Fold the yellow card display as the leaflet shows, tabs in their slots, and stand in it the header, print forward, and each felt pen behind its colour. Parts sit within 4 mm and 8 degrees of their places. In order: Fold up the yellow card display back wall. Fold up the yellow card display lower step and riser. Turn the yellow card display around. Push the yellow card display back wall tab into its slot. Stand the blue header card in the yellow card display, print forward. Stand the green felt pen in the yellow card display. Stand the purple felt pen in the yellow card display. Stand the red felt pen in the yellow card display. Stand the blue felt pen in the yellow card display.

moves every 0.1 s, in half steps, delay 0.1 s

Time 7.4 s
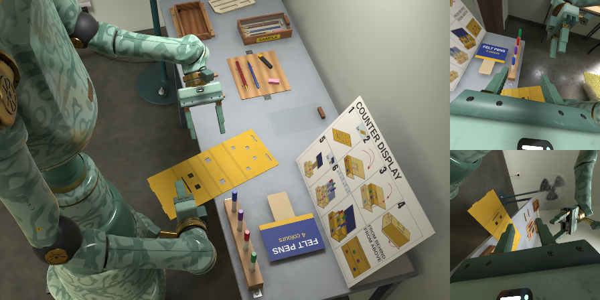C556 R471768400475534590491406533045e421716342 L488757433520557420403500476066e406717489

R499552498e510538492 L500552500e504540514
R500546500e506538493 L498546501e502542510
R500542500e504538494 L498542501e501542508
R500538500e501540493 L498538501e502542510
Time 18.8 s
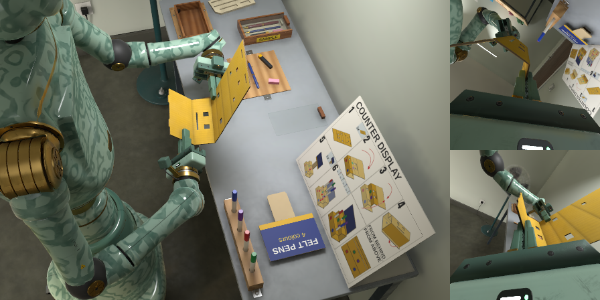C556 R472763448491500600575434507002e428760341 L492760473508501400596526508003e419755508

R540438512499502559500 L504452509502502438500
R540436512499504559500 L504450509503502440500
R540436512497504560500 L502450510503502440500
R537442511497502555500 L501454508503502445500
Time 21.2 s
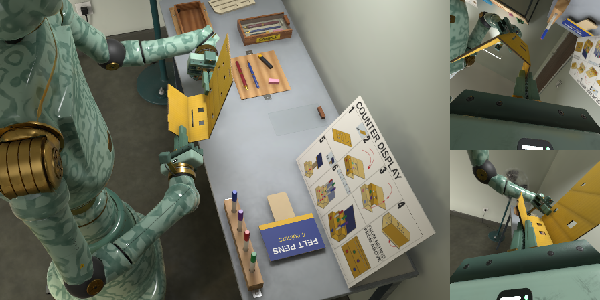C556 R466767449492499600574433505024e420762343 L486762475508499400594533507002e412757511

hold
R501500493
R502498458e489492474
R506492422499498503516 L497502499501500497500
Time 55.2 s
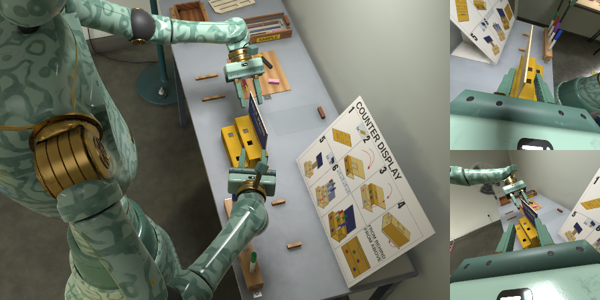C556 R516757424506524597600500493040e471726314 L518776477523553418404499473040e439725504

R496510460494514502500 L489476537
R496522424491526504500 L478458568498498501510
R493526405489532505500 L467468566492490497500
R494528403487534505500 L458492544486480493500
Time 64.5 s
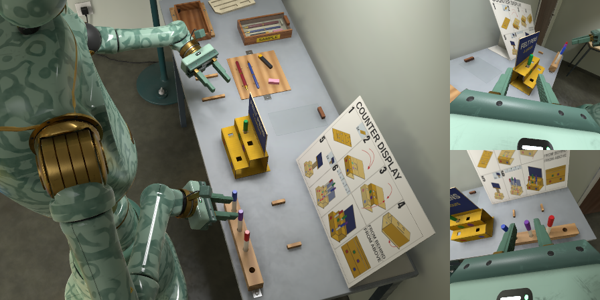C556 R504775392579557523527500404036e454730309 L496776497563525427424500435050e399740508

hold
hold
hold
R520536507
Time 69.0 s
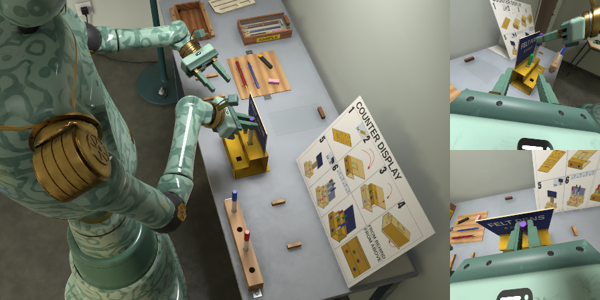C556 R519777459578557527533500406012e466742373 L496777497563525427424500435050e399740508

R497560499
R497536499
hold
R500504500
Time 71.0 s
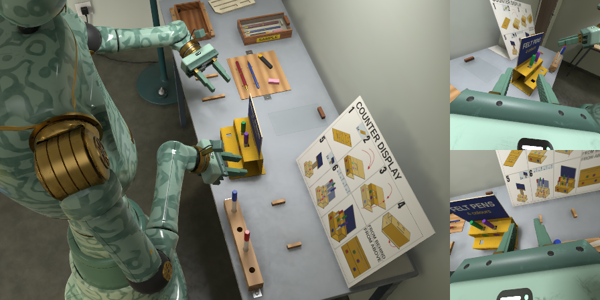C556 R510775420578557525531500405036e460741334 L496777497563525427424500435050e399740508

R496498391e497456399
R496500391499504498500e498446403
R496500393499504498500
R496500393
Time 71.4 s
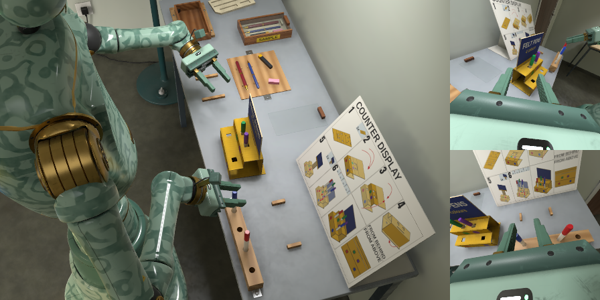C556 R509775397579557524529500404036e459730313 L496777497563525427424500435050e399740508

R496500393498504501500
R495498400
R497498436
R499500477
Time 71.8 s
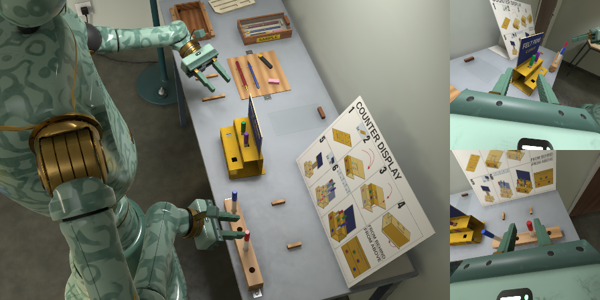C556 R508775377579557522527500404036e459716298 L496776497563525427424500435050e399740508

hold
hold
hold
hold
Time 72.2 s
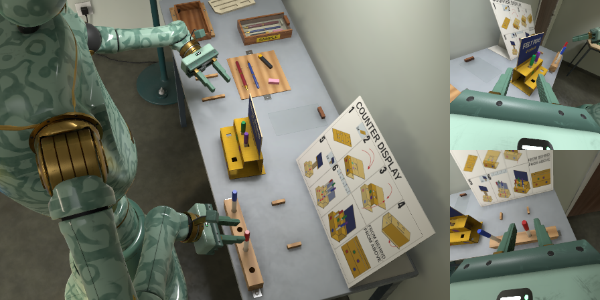C556 R508775377579557522527500404036e459716298 L496777497563525427424500435050e399740508

R521536509
R537568517
R535562516
R522536510
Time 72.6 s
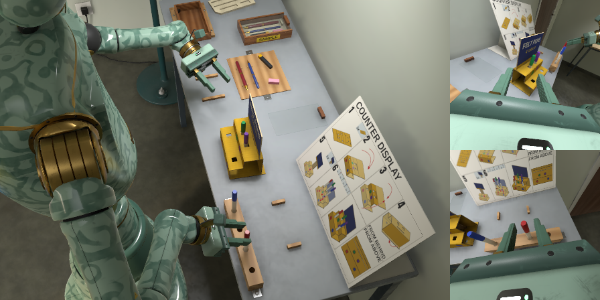C556 R514785380579557522527499404036e459722303 L496777497563525427424500435050e399740508

R508516503
hold
R498500501
R499500503500500500471
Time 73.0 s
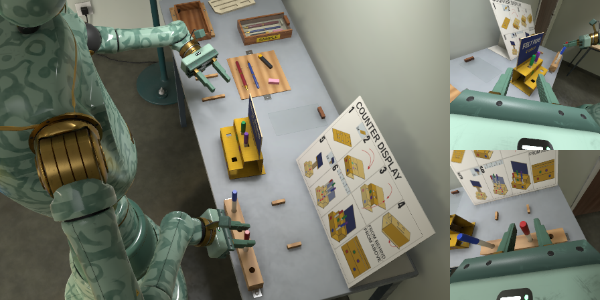C556 R515787380579557522527499404036e459723305 L496777497563525427424500435050e399740508

hold
hold
hold
R499492498
R500460500
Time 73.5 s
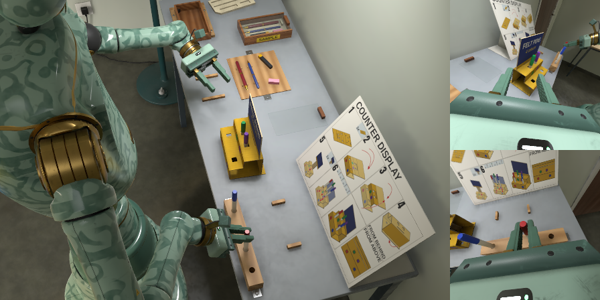C556 R515787381579557522527499404012e459723305 L496777497563525427424500435050e399740508

R503428503
R522420517e532476493
R543432534
R549454564500498500500
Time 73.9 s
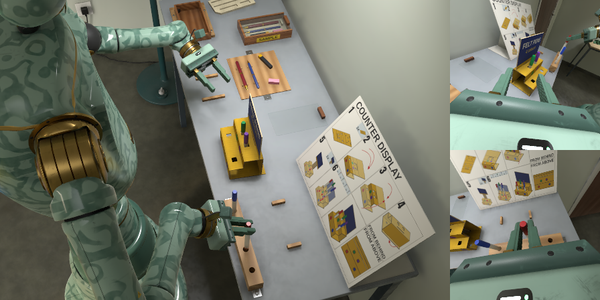C556 R518774383579557522527499404012e465719304 L495776497563525427424500435050e399740508

R537472589502496499500
R509488605502494499500
R484498611500492500500
R471502612500490500500
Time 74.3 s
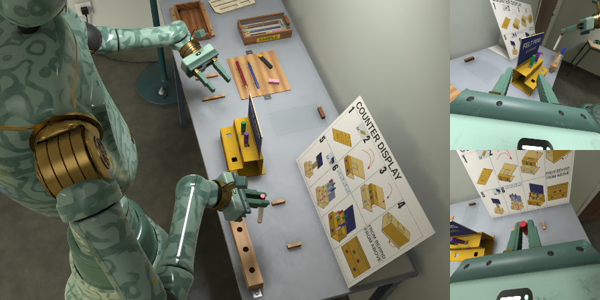C556 R523769402578557524530500405012e469731320 L496777497563525427424500435050e399740508

R469502613500490500500e507544590
R471502612500490500500
R471502612500490500500
R469500613500490500500
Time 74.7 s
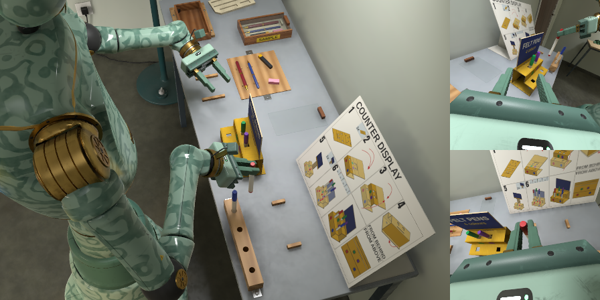C556 R517770425577557529536499407012e469740340 L496777497563525427424500435050e399740508

R468500611501488502500e500518593
R468498611501488502500e501510591
R467500612501486502500e499504590
R467500612502486499500e494500589
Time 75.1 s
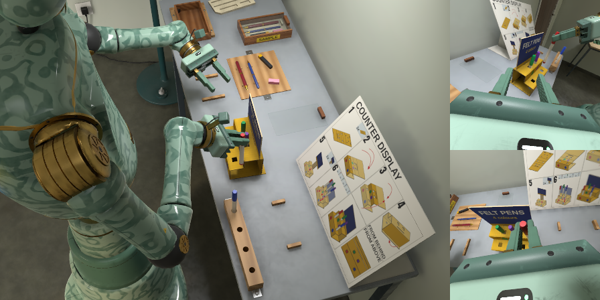C556 R511769449574557535543499410012e469742360 L496777497563525427424500435050e399740508

R469502606502486499500
R475512591501490502500
R485522567
R493518535
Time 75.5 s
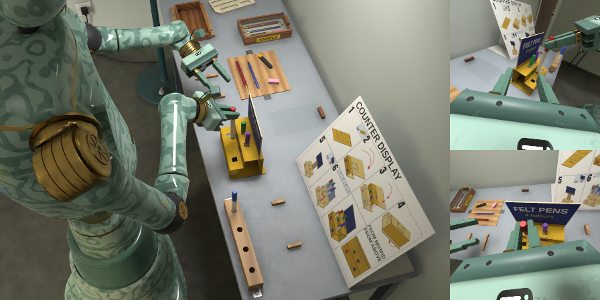C556 R505771470571557541550499414012e466741377 L496777497563525427424500435050e399740508

R498508512
hold
hold
hold
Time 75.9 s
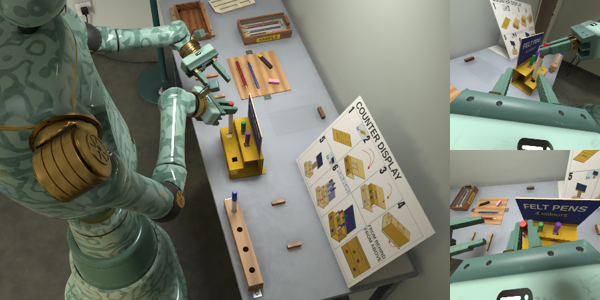C556 R504773474571557542551500414012e465741378 L496777497563525427424500435050e399740508

hold
R496504495
R491508493
R491516495
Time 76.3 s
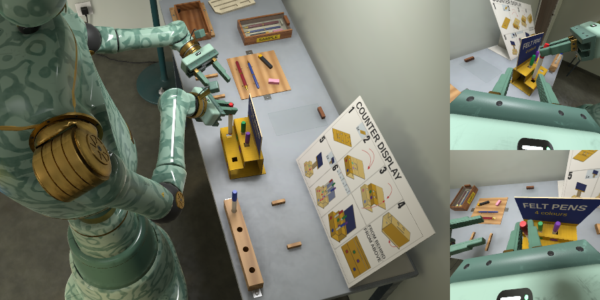C556 R504774473571557541551500414012e464742378 L496777497563525427424500435050e399740508

R497524499
R500532500e500500500
R502538499
R502542499
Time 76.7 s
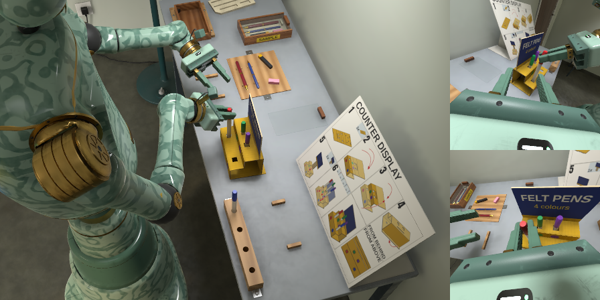C556 R503780473571557541551500414012e464742378 L496777497563525427424500435050e399740508

R500542500
R497534499
R497526499
R499514498
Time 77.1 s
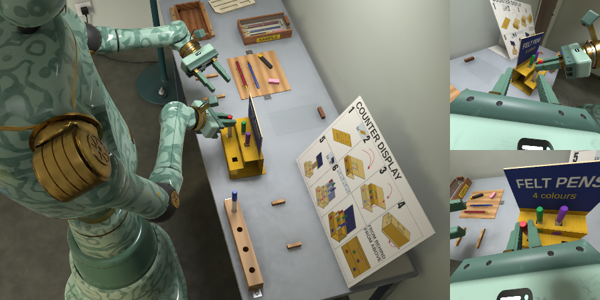C556 R503788473571557541551500414012e462742379 L496777497563525427424500435050e399740508

hold
hold
hold
R500500500500500500510
R499498498500500500509
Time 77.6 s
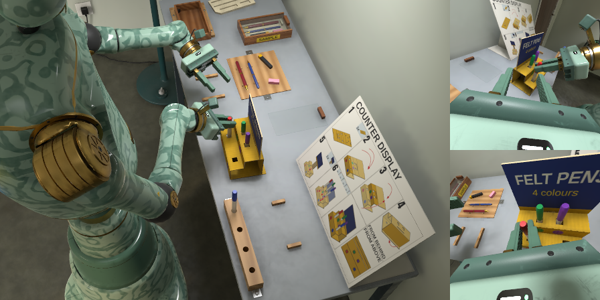C556 R503788473571557542551500414012e461742379 L496777497563525427424500435050e399740508

R488488492
R477472486
R470446485e503504477
R470428476500502500515
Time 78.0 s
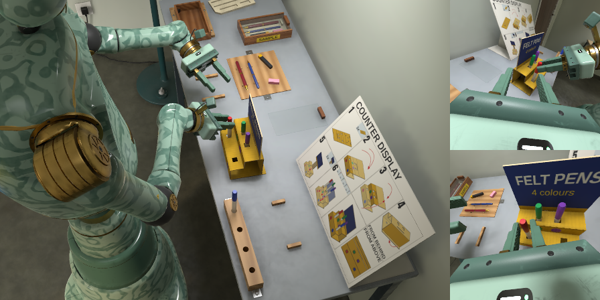C556 R500784471571557542551500414021e461743375 L496777497563525427424500435050e399740508

R484446442500512500500
R497480406498522501500
R507496387499528498500e486512430
R509498381499530498500e485508428
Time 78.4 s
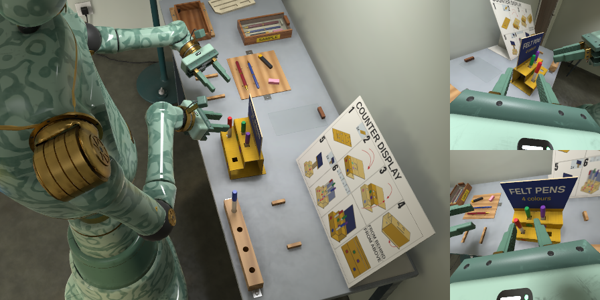C556 R498776457574558534542500409036e459746363 L496777497563525427424500435050e399740508

R507498382499530498500e483506429
R505500383499530498500e479502429
R507500382499532498500e478498431
R506498380499532498500e478494431
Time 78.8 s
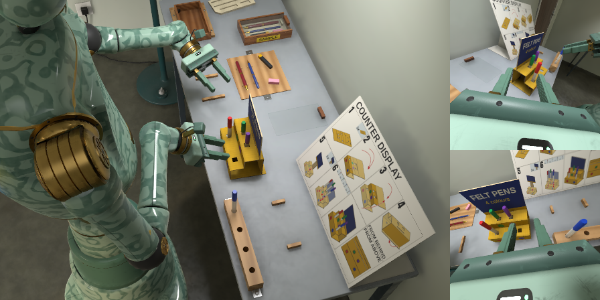C556 R499775432580557519523500403036e456746347 L496777497563525427424500435050e399740508

R504498381499530498500e480492431
R504500390499528498500
R503500429499520498500
R501500471
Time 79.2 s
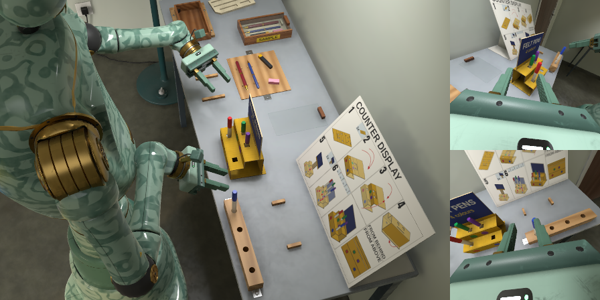C556 R500775409582557503503500400036e452744335 L496777497563525427424500435050e399740508

R502500495
hold
hold
hold
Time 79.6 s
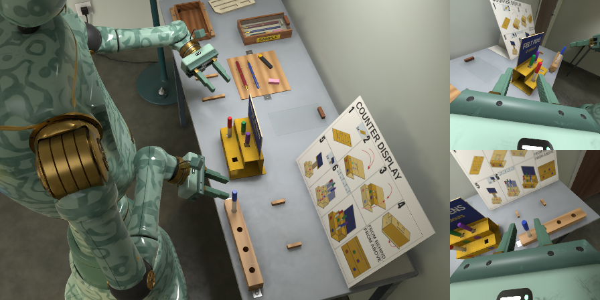C556 R500775407582557501501500400036e452744335 L496777497563525427424500435050e399740508

R521534504
R542566506
R541560505
R523536503501500502500
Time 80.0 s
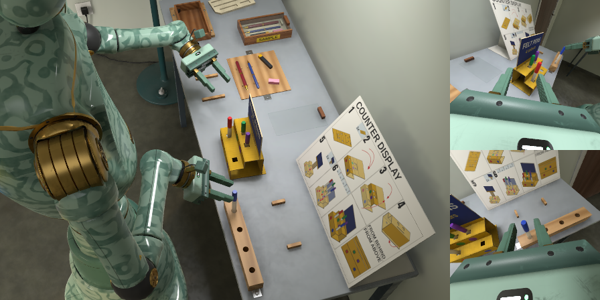C556 R506784408583556500500499400036e455744337 L496777497563525427424500435050e399740508

R510516502
hold
hold
R499500498500500500471
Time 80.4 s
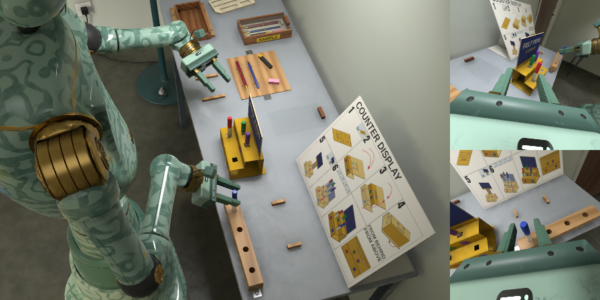C556 R508787409582557500500500400036e456744337 L496777497563525427424500435050e399740508

hold
hold
hold
R500492500
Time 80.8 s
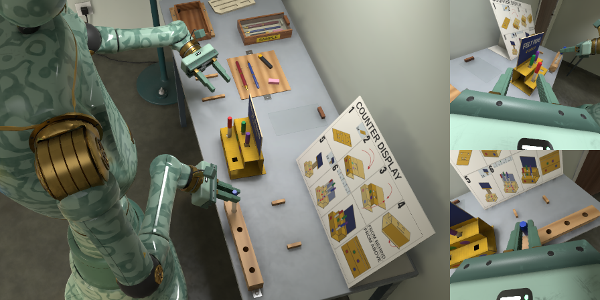C556 R508787409582557500500500400012e456744337 L496777497563525427424500435050e399740508

R500462500
R503432503e510494494
R517424515e521496509
R535434531500500500500
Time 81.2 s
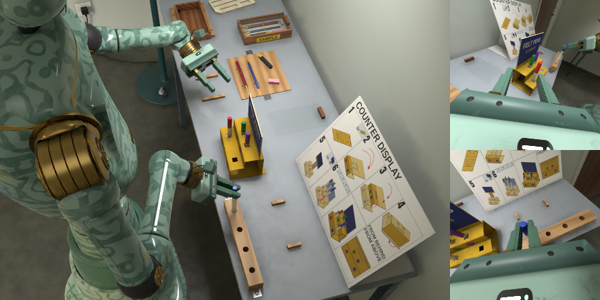C556 R508778409582557501501500400012e458743337 L496776497563525427424500435050e399740508

R542454558500496500500
R534472581500492500500
R503486596500486500500
R475494601502480499500e503506570
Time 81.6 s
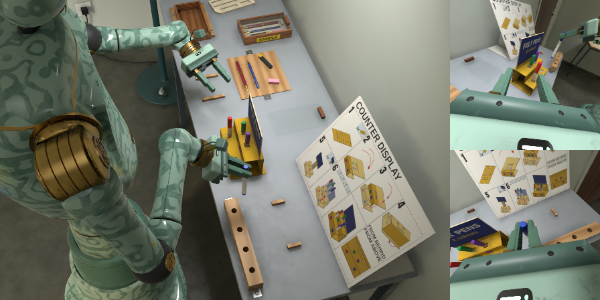C556 R516769422582557503504499400012e462744351 L496777497563525427424500435050e399740508

R461502603502478499500e499504565
R462508601500480500500e496500567
R475516586500488500500e494498563
R488522566
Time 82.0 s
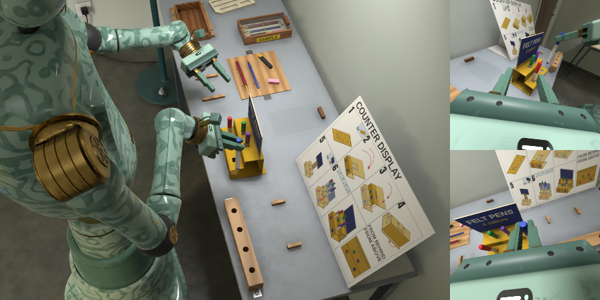C556 R508770444581557514518499402012e462745365 L496777497563525427424500435050e399740508

R496516536
R496506512
hold
hold
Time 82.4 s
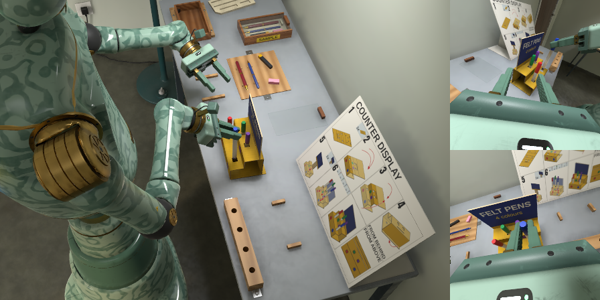C556 R508773450581557515518499402012e461744369 L496777497563525427424500435050e399740508

hold
R498502501
R498506501502498499500
R500514500
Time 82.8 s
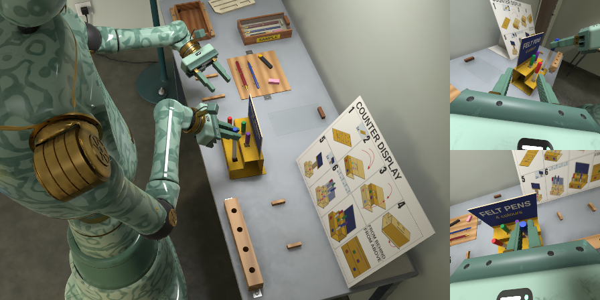C556 R507773450581557515519500402012e461744369 L496777497563525427424500435050e399740508

R499522498
R500532500
R500540500
R502542499
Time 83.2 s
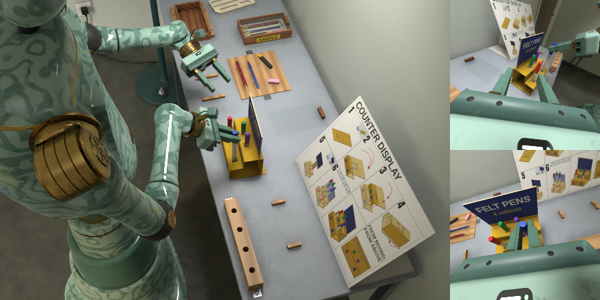C556 R508779450581556516519500402012e460745369 L496777497563525427424500435050e399740508

R500542500
R500536500e502498504
R499526498
R499512498
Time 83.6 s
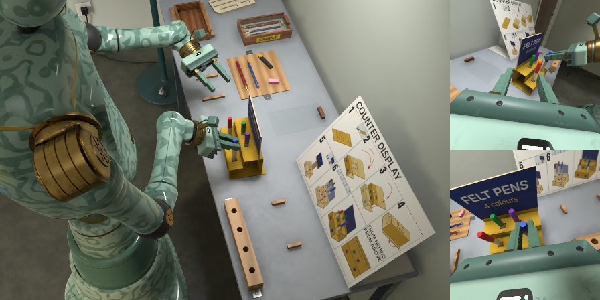C556 R508787450581556516519500402012e460745370 L496777497563525427424500435050e399740508

hold
hold
R500498500500502500510
R497496499500502500509
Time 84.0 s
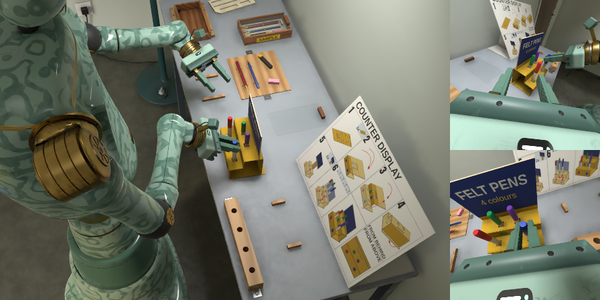C556 R508788450581557516519500402019e459745370 L496777497563525427424500435050e399740508

R488486496500500500500
R474474494
R465448493
R465428489500500500529e489506485 L499498503
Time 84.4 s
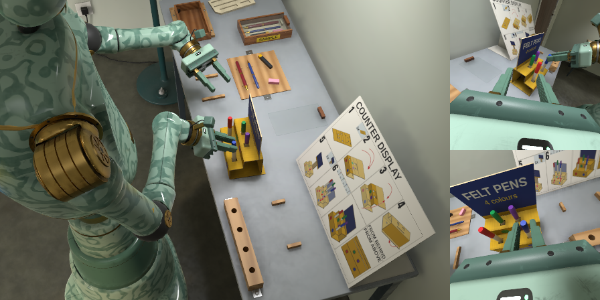C556 R503782449581557516519500402021e457746368 L496777497563525427424500435050e399740508

R473436461e495506461 L494492518
R481456430e496506432 L491484534
R487468412e494502418 L487480542
R490472415e493498421 L489482541
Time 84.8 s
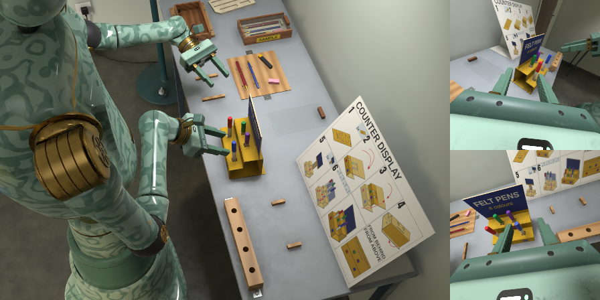C556 R498771437580557516519501402050e456747356 L494774503563525427424500435050e398738511

R495482446e497498451 L492490527
hold
R501500497 L501500502498500501500
hold
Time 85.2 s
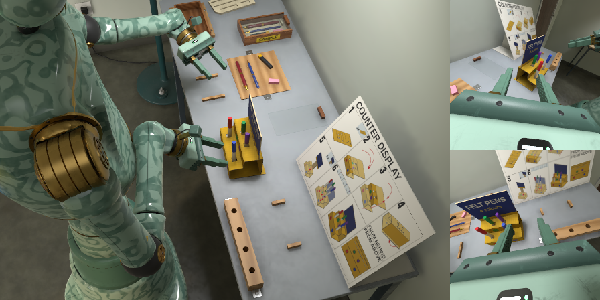C556 R498769430581557516519501402050e456746349 L493773506563525427424500435050e398737513

hold
hold
hold
hold
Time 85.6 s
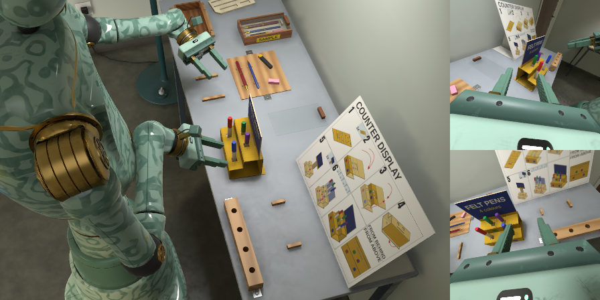C556 R498769430581557516519500402050e456746349 L493773506563525427424499435050e398737513

hold
hold
hold
hold
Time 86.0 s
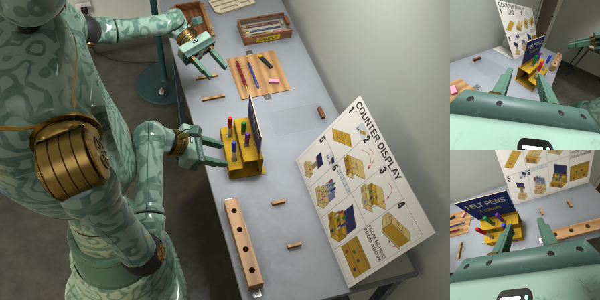C556 R498769430581557516519500402050e456746349 L493773506563525427424499435050e398737513

hold
hold
hold
hold
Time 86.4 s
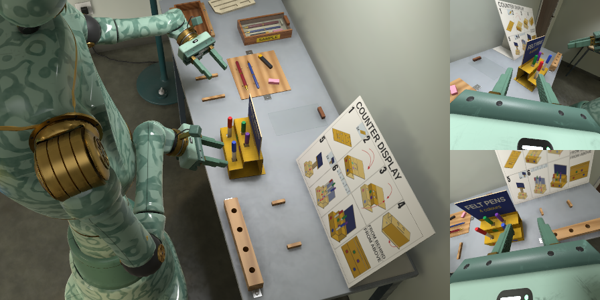C556 R498769430581557516519500402050e456746349 L493773506563525427424499435050e398737513

done
